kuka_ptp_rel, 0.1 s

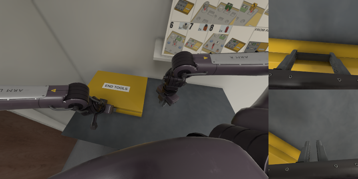R joints 125 66 -127 135 -77 7 49, 342 -253 121, 0 1 -100, -96 -27 0, 15. L joints 108 35 -120 129 -55 -22 152, 414 74 81, 36 -17 -92, 44 90 1, 80. Torso joints 656. Base. Head -15 52. Camera 129 -19 600, 59 -16 -79, -26 -97 0

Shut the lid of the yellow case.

R: PTP_REL {A1 -0.04, A2 -0.14, A3 0.08, A4 -0.07, A5 0.01, A6 0.09, A7 0.06}
R: GRIP(55.5)
L: GRIP(99.9)
